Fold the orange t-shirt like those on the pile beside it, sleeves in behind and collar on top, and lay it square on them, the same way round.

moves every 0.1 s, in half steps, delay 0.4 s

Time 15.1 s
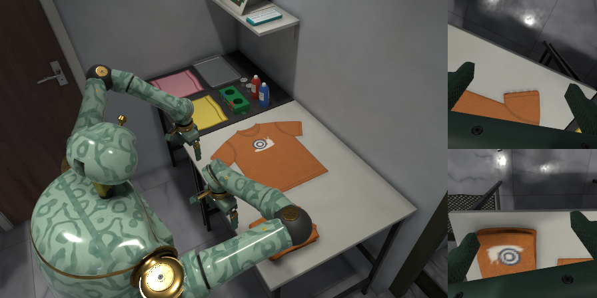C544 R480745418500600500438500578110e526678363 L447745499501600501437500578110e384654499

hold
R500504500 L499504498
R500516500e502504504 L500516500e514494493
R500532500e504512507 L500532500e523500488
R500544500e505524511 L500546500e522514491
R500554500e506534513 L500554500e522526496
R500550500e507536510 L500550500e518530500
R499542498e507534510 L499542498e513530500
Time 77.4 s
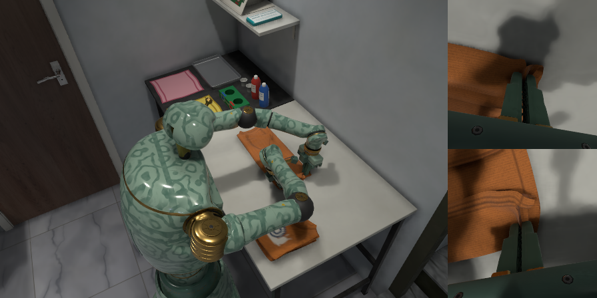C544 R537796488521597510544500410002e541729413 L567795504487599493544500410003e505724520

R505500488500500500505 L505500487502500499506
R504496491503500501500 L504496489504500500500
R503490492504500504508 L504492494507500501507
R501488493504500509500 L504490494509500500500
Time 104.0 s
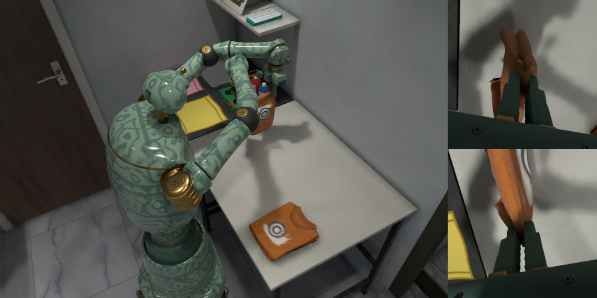C544 R505735552514599509549501413007e503690475 L536734570491600496549501413008e469686580

hold
hold
hold
hold
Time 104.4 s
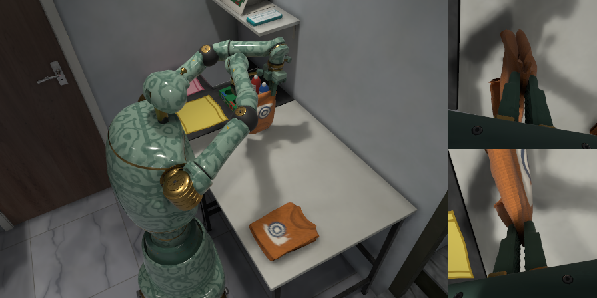C544 R505734552514599508549501413007e502689476 L536733569492600496549500413008e469685580

hold
hold
hold
hold
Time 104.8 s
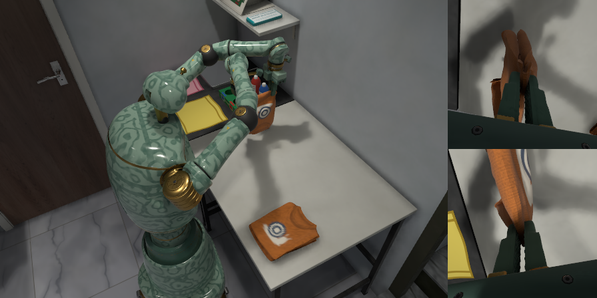C544 R505734552514599508549501413007e502689476 L536733570492600496549500413008e469685580

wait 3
R502498490500496500500e511506490 L501498497500496500500
R507498483499492498500 L503498492500490500500
R509500478500488500500 L504500489500488500500
R510500475500486500500 L504500489500488500500
R512498474500486500500 L504498491499486498500
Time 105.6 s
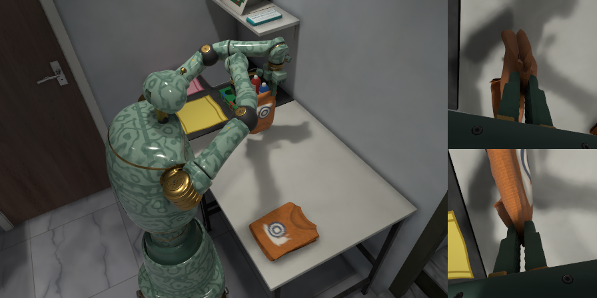C544 R505734552514599508549501413007e502689476 L536733570492600496549500413008e469685580

R513498473500486500500 L504498489499484498500
R514500471497484499500 L503500487500484500500
R516500470497482499500 L505500487500482500500
R518498469498482501500 L506498486499482498500
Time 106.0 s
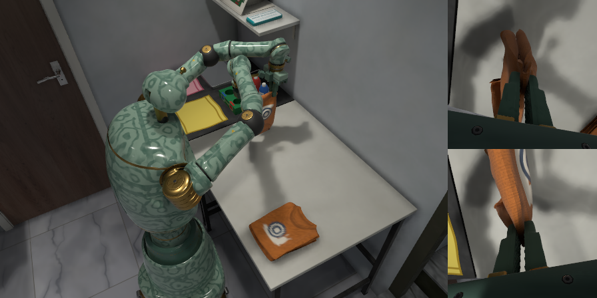C544 R508734548514599510557501418007e507690471 L537733567492600495556500417008e469685579

R517498467498482501500 L506498486499482498500
R519500466499480498500 L504498485499480498500
R521500465499480498500 L504498485499480498500
R523498466497480499500 L505498484499480498500
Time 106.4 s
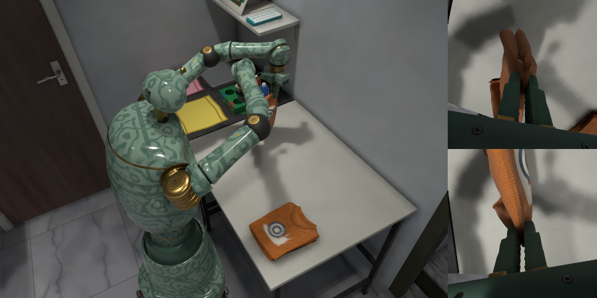C544 R512734542513599511566500425007e512689465 L538733565493600493567500425008e470686579

R525498465497478499500 L507498483499478498500
R528498466497478499500 L507500483499478498500
R528500466496478497500 L505500484500478496500
R529498468498478496500 L505498484500476496500
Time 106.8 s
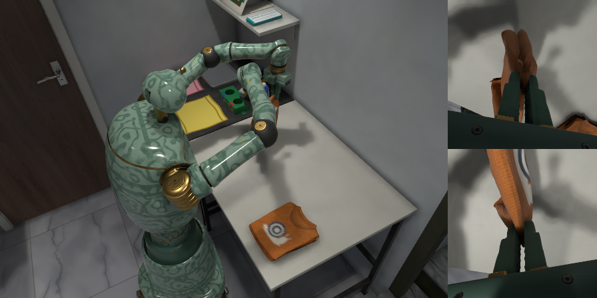C544 R516734535512599512576499436007e517689457 L539733562495599491576498436008e470687578

R529498468498476496500 L505498484498476496500
R531498469498476496500 L510498484498478496500
R534498470498476496500 L510498484498478496500
R535498471498478496500 L510500484500476496500
